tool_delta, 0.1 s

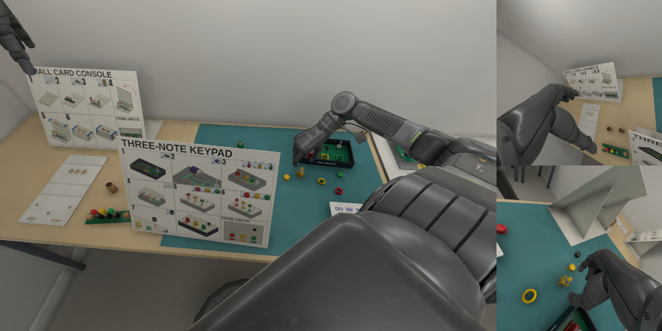R 196 570 452, 0 100 1, -93 0 -37, 31, tips 15 15 124, 15 78 125, 6 44 74, -10 40 66, -21 39 60. L -401 177 387, 0 100 0, 57 0 -82, 96, tips 15 12 123, 21 -106 124, 4 -106 125, -13 -107 122, -28 -104 102. Base. Head -35 52. Camera 644, 0 79 61, 100 0 0

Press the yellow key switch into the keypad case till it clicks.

R503504507500500494500t500500500i500500500m501500500r500500500l501500499 L500500500 B500500500
